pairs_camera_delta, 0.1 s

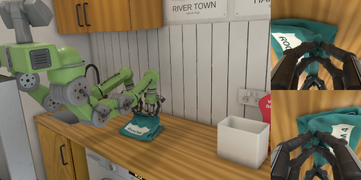R 105 147 1490, 7 89 45, -62 39 -68, 0, tips 18 -13 146, 18 4 148, -18 4 147, -18 -5 147. L 12 133 1566, 27 93 26, 60 -38 70, 0, tips 18 14 145, 18 -2 145, -18 -7 147, -18 7 147. Base. Camera 1567, -8 -96 -27

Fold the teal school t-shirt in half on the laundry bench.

R: position x=+9 y=+0 z=+10 rotation rx=+1.1 ry=+0.4 rz=-1.6 grip=-1 thumb thumb_x=+0 thumb_y=+25 thumb_z=-14 index index_x=+0 index_y=-37 index_z=-27 middle middle_x=+0 middle_y=-34 middle_z=-24 ring ring_x=+0 ring_y=+35 ring_z=-24 | L: position x=+8 y=-2 z=+10 rotation rx=+1.8 ry=+0.3 rz=-1.6 thumb thumb_x=+0 thumb_y=-22 thumb_z=-12 index index_x=+0 index_y=+31 index_z=-21 middle middle_x=+0 middle_y=+37 middle_z=-25 ring ring_x=+0 ring_y=-36 ring_z=-24 | base forward=+0 left=+0 turn_left=+0.0
